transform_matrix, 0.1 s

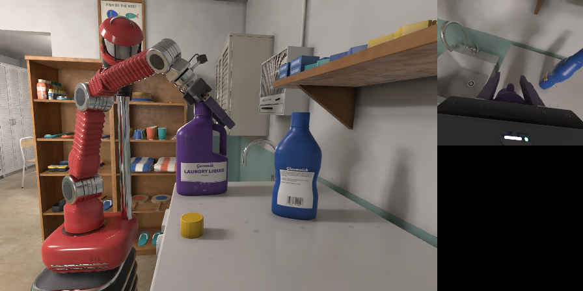R 314 578 1322, -15 70 -70, 98 20 -1, 57. Camera 1076 467 1360, -98 11 -14, 11 99 3
matrix: -0.137 0.979 -0.149 0.314 0.684 0.202 0.701 0.578 0.716 -0.006 -0.698 1.322; gripper: 0.057

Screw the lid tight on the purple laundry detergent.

matrix: -0.016 1.000 -0.024 0.326 0.672 0.029 0.740 0.583 0.740 -0.005 -0.673 1.313; gripper: 0.047
